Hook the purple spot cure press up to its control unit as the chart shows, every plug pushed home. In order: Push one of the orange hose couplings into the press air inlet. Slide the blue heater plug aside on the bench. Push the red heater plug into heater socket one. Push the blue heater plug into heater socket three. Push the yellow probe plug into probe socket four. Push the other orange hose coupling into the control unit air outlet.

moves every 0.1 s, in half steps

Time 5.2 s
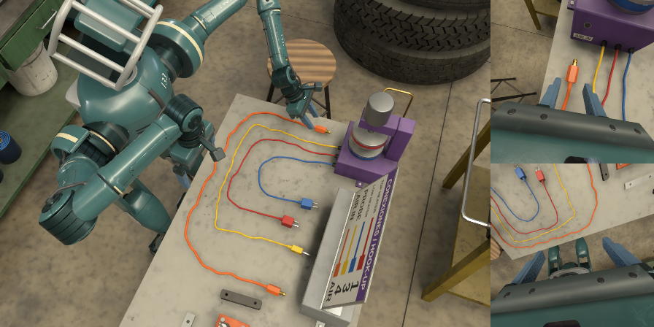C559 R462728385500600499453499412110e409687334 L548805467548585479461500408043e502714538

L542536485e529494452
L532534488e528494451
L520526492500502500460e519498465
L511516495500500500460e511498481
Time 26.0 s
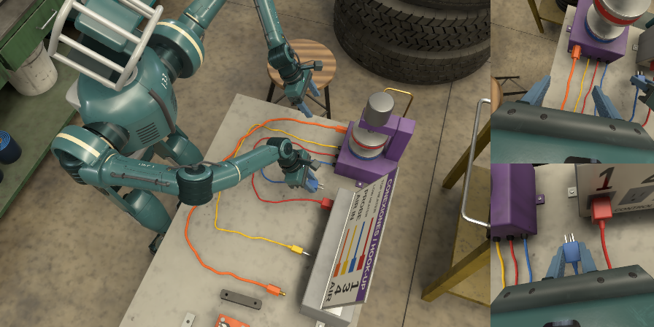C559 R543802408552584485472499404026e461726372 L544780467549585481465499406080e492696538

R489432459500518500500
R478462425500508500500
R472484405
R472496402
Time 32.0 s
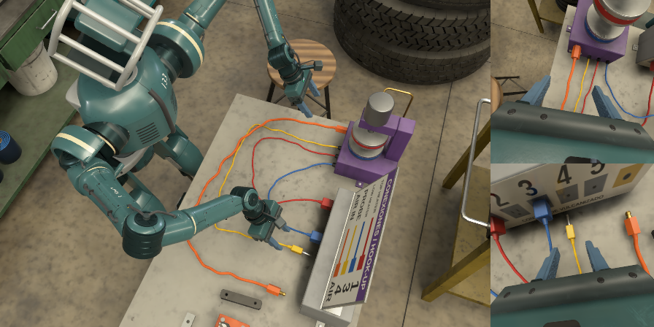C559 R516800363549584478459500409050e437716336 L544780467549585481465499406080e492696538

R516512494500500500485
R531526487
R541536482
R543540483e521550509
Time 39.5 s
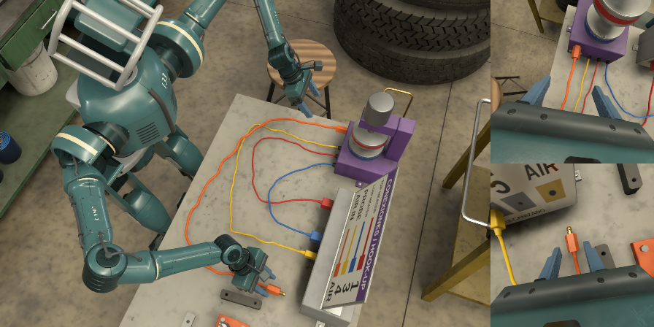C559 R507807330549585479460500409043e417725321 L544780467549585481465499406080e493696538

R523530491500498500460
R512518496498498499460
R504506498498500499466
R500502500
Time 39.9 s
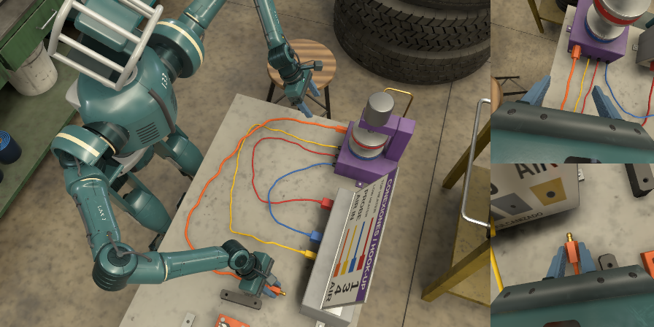C559 R510811329549584479460500408024e420728322 L544780467549585481465499406080e493696538

hold
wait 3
R502486501500498500500
R504470501500496500500
R514454500500496500500
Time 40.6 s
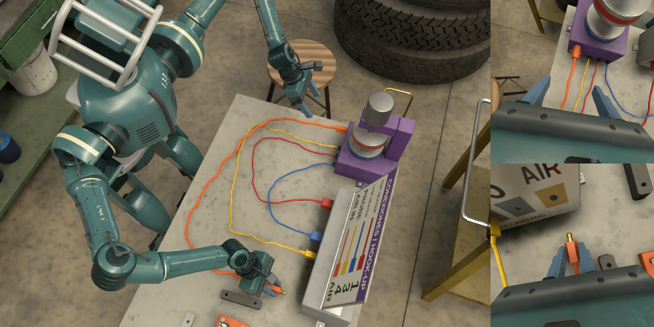C559 R510808329549584479462500408024e419727322 L544780467549585481465499406080e493696538

R520450499502494501500
R524464499
R524480499
R514492500
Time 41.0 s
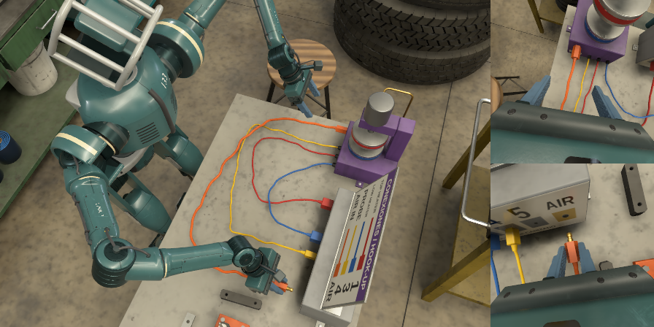C559 R515800329550585481464500407024e421723323 L544780467549585481465499406080e493696538

hold
hold
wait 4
R498502499
hold
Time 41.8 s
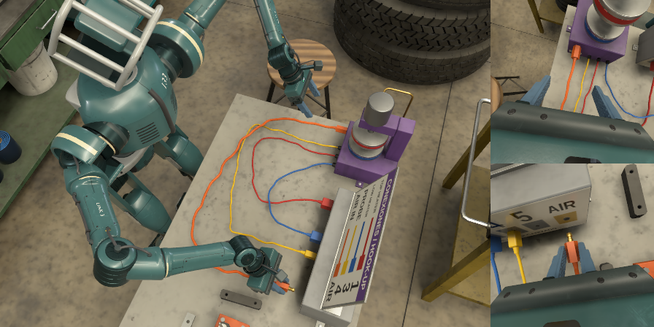C559 R515800329550585481464500407024e421723324 L544780467549585481465499406080e493696538

R500500500
hold
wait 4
R513500494500502500500
R527498489
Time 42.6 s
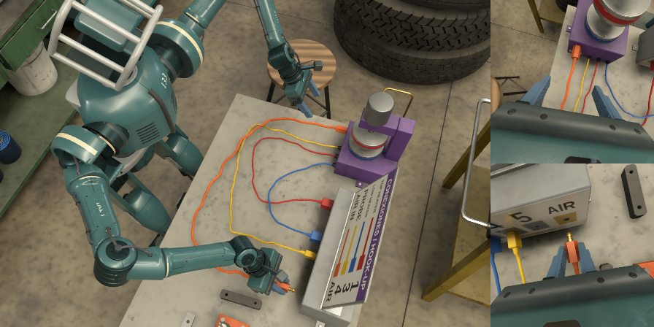C559 R516800329550585481464500407024e422724324 L544780467549585481465499406080e493696538

R529498488
R526498491500502500500
R522498493
R517500492
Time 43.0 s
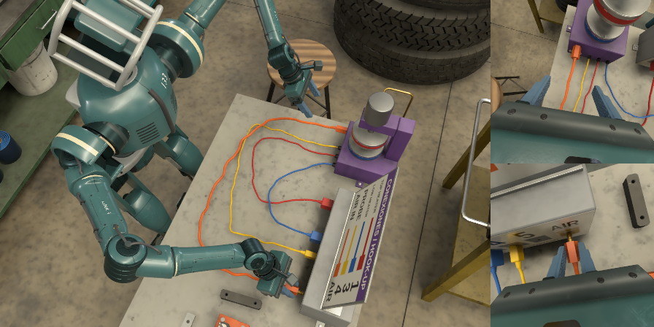C559 R522799326549585480462500407024e426725326 L544780467549585481465499406080e493696538

R520500492
R523500491
R527500489
R525500488
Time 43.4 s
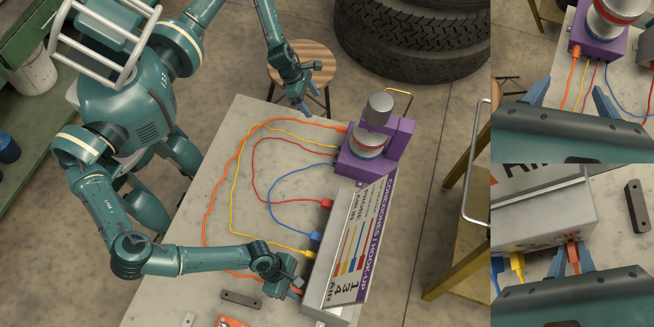C559 R525799325548585481462500407024e429726328 L544780467549585480465499406080e493696538

R524500489498500496500
hold
hold
R505498496
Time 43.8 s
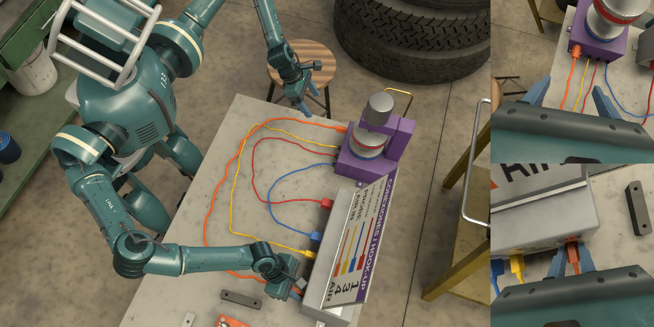C559 R526800325548586481462500407024e430727329 L544780467549585480465499406080e493696538

R497498501499500497500e492488497
R496498502499500497500
hold
hold
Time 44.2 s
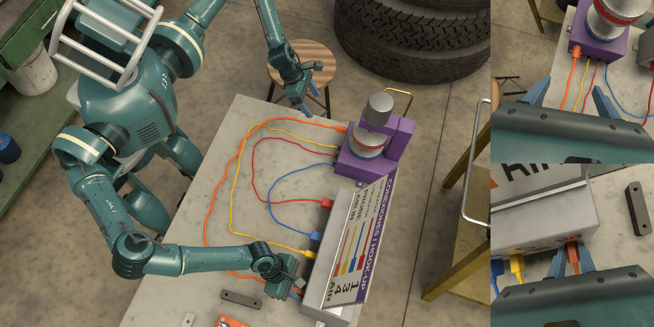C559 R526800325549585480462500407024e430726328 L544780467549585481465499406080e492696538

hold
R499498502500500500517
hold
R500498500
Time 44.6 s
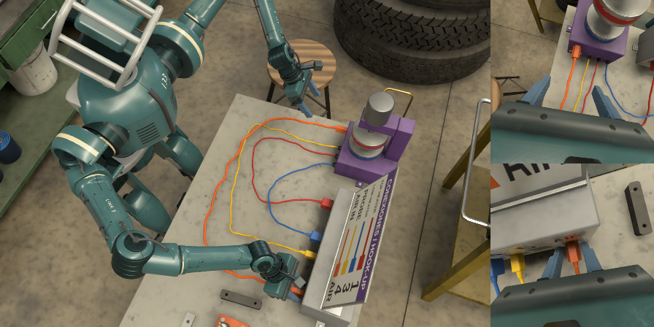C559 R526799325549585480462500407040e430725328 L544780467549585481465499406080e492696538

hold
hold
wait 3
R491484503
R478466507500500500539
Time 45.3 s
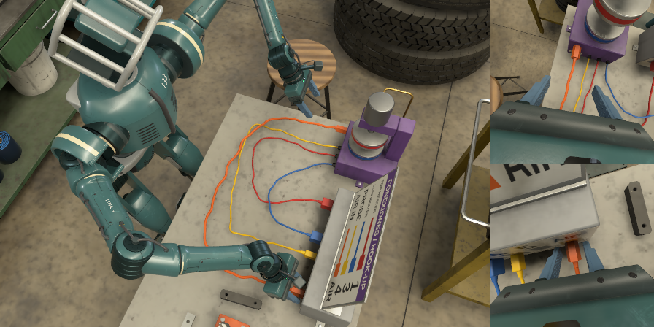C559 R526798325549585480462500407041e429725328 L544780467549585481465499406080e492696538

R465452513
R453444519
R443446524
R435452526
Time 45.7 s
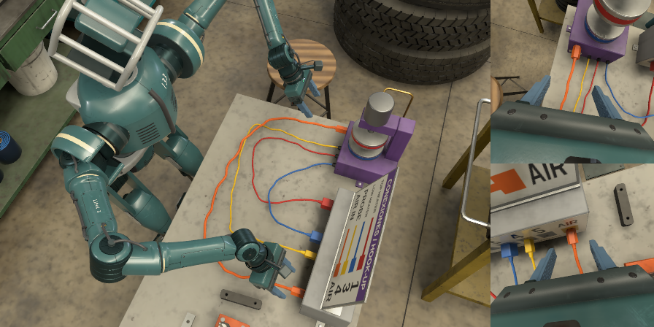C559 R517788328549585480462500407064e419717324 L544780467549585481465499406080e492696538

R433458525
R440464522
R454474518e460480492
R469482513
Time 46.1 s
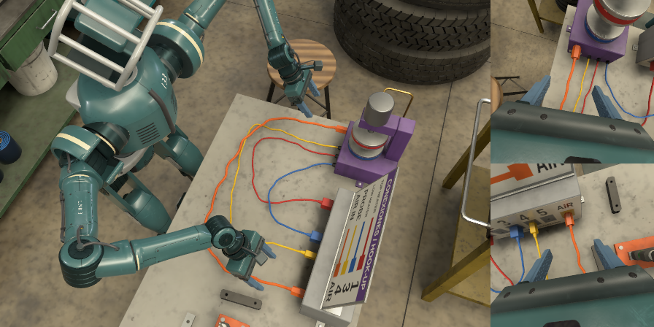C559 R504780333549585480462500407080e407712321 L544780467549585481465499406080e492696538

R484492506
R494498501
hold
hold
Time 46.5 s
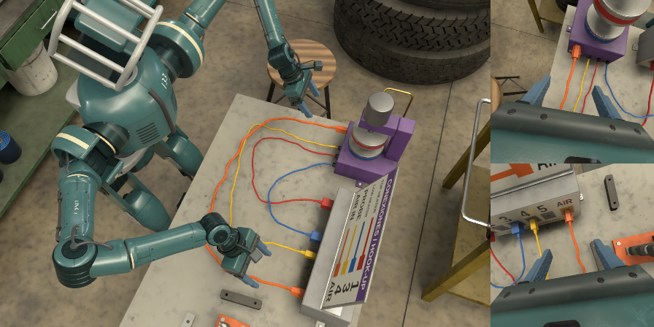C559 R500778335549585480462500407080e406711320 L544780467549585481465499406080e492696538

hold
hold
hold
hold
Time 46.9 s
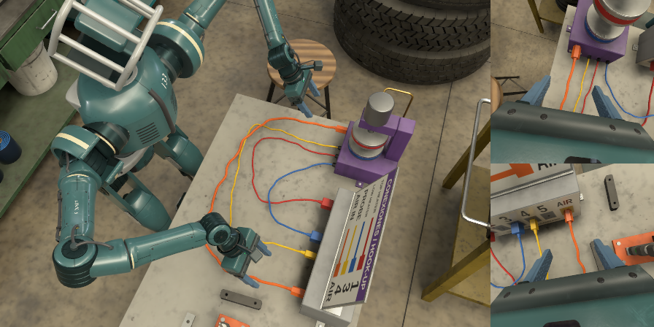C559 R500778335549585480462500407080e406711320 L544780467549585481465499406080e492696538

hold
hold
hold
hold
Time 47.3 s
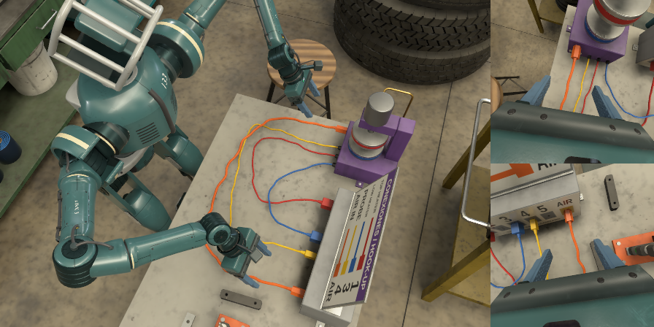C559 R500778335549585480462500407080e406711320 L544780467549585481465499406080e492696538

done
